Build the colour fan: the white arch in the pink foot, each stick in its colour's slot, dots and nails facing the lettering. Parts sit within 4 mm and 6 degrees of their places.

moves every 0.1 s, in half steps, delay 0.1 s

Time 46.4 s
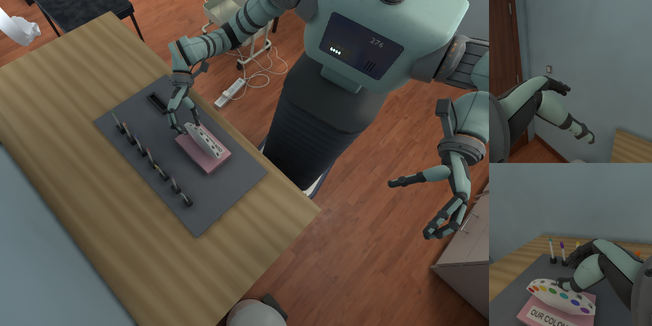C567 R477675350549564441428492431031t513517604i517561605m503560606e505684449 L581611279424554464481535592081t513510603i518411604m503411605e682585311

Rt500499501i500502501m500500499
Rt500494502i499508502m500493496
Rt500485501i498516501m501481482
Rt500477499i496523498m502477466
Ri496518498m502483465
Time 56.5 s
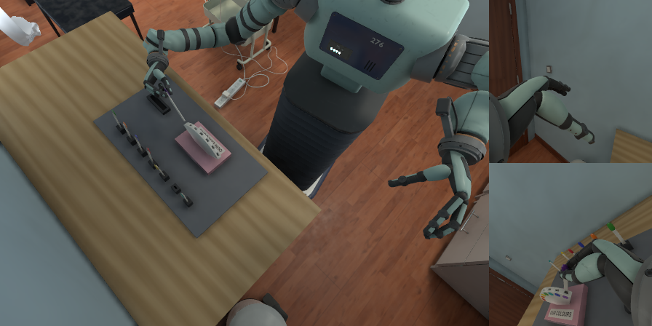C567 R458673375569500427428510431000t512531605i515545606m504534557e510684455 L581610279424554464481535592081t513510603i518411604m503411605e682585311

R508508491
R511510491501500499500
R513512490
R514512489
R513512487
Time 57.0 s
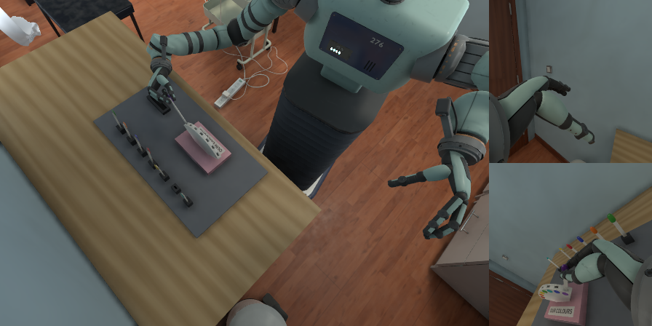C567 R461676372568500427428513432000t512531605i515545606m504534557e512685455 L581610279424554464481535592081t513510603i518411604m503411605e682585311

R511512489
R508506494
hold
hold
hold
hold
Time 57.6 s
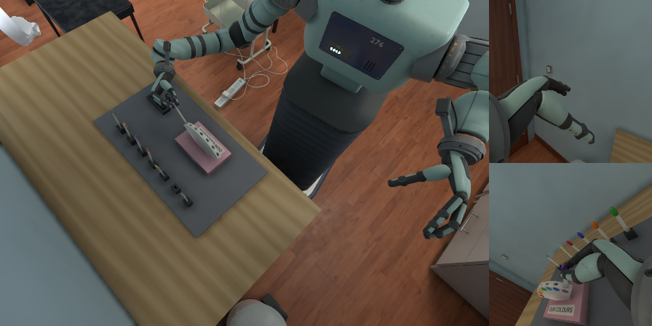C567 R463678370568500427428513432000t513531605i515545606m504534557e513686454 L581610279424554464481535592081t513510603i518411604m503411605e682585311

Rt500504499i500496499
Rt499500500i500499500
Rt500499500i500501500
Rt500498500i500501500
Rt500498500i500502500
Rt500497500i500503500
Rt500493499i499509499m500500502
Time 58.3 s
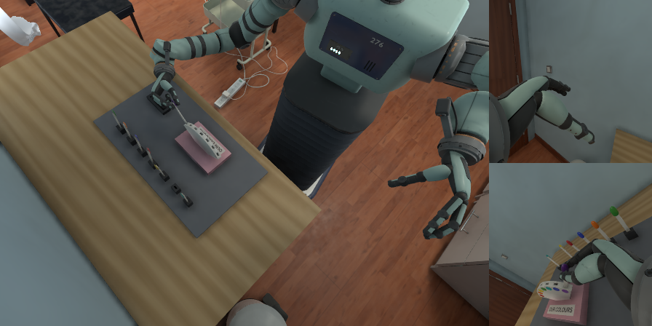C567 R463678370568500427428513432000t512529605i515547606m504534557e513686454 L581610279424554464481535592081t513510603i518411604m503411605e682585311

Rm501500502
Rt500496499m500502504
Ri499503500m500502503
hold
Ri499500500
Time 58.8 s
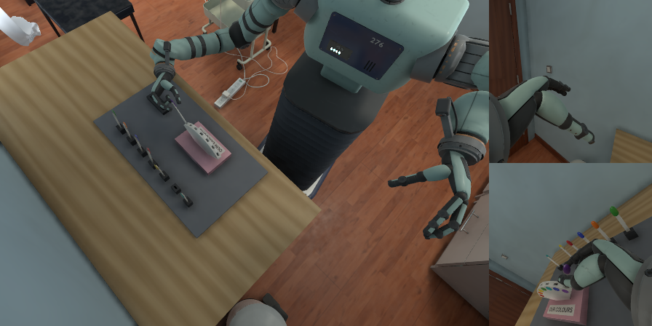C567 R463678370568500427428513432010t512523604i513556606m505536561e513686454 L581610279424554464481535592081t513510603i518411604m503411605e682585311

Rm500501501
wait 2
R490492513
R476484524501500501500
R456472527506500508500
R438460523510498518500e439468502
R419452511514498522500
